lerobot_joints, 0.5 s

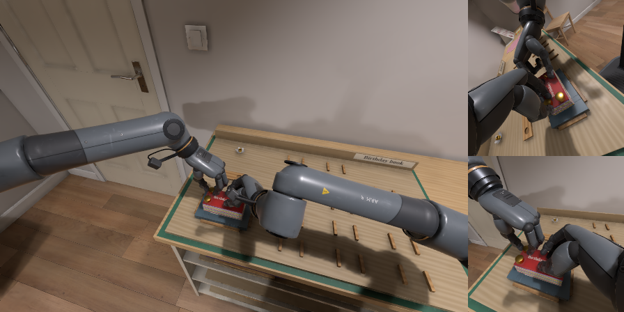R joints 44 54 -53 131 -152 67 -71, 457 25 93, 14 60 -79, 97 -23 0, 14, tips 17 32 124, 25 62 124, 6 62 124, -13 40 66. L joints 66 65 -66 112 113 -60 -50, 492 82 87, 0 0 -100, 20 98 0, 11, tips 17 -33 123, 25 -61 124, 6 -59 124, -13 -40 60. Torso joints 618. Base. Camera 132 3 558, 73 2 -68, 3 -100 0
{"right_j1.pos": 43.6, "right_j2.pos": 54.5, "right_j3.pos": -52.9, "right_j4.pos": 130.9, "right_j5.pos": -152.4, "right_j6.pos": 67.3, "right_j7.pos": -70.9, "right_grip.pos": 15, "right_thumb_x.pos": 17.1, "right_thumb_y.pos": 31.8, "right_thumb_z.pos": 124.0, "right_index_x.pos": 24.9, "right_index_y.pos": 62.2, "right_index_z.pos": 124.5, "right_middle_x.pos": 5.6, "right_middle_y.pos": 62.4, "right_middle_z.pos": 124.3, "right_ring_x.pos": -13.1, "right_ring_y.pos": 40.3, "right_ring_z.pos": 66.4, "left_j1.pos": 65.6, "left_j2.pos": 65.3, "left_j3.pos": -66.2, "left_j4.pos": 112.1, "left_j5.pos": 113.4, "left_j6.pos": -59.5, "left_j7.pos": -50.2, "left_grip.pos": 11, "left_thumb_x.pos": 16.9, "left_thumb_y.pos": -32.7, "left_thumb_z.pos": 123.1, "left_index_x.pos": 24.8, "left_index_y.pos": -61.0, "left_index_z.pos": 124.4, "left_middle_x.pos": 5.6, "left_middle_y.pos": -59.0, "left_middle_z.pos": 124.2, "left_ring_x.pos": -13.3, "left_ring_y.pos": -40.4, "left_ring_z.pos": 59.5, "t1.pos": 618.0, "forward.pos": 0.0, "left.pos": 0.0, "turn_left.pos": 0.0}

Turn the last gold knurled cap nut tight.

{"right_j1.pos": 43.5, "right_j2.pos": 54.5, "right_j3.pos": -53.0, "right_j4.pos": 130.7, "right_j5.pos": -152.2, "right_j6.pos": 67.0, "right_j7.pos": -71.0, "right_grip.pos": 16, "right_thumb_x.pos": 17.0, "right_thumb_y.pos": 31.8, "right_thumb_z.pos": 124.1, "right_index_x.pos": 24.8, "right_index_y.pos": 62.0, "right_index_z.pos": 124.4, "right_middle_x.pos": 5.6, "right_middle_y.pos": 64.4, "right_middle_z.pos": 125.7, "right_ring_x.pos": -13.1, "right_ring_y.pos": 40.5, "right_ring_z.pos": 67.0, "left_j1.pos": 66.8, "left_j2.pos": 58.0, "left_j3.pos": -64.2, "left_j4.pos": 103.2, "left_j5.pos": 118.6, "left_j6.pos": -73.7, "left_j7.pos": -68.9, "left_grip.pos": 0, "left_thumb_x.pos": 18.5, "left_thumb_y.pos": -50.7, "left_thumb_z.pos": 117.0, "left_index_x.pos": 23.8, "left_index_y.pos": -52.9, "left_index_z.pos": 121.9, "left_middle_x.pos": 5.6, "left_middle_y.pos": -50.5, "left_middle_z.pos": 120.3, "left_ring_x.pos": -13.3, "left_ring_y.pos": -41.9, "left_ring_z.pos": 56.6, "t1.pos": 617.9, "forward.pos": 0.0, "left.pos": 0.0, "turn_left.pos": 0.0}
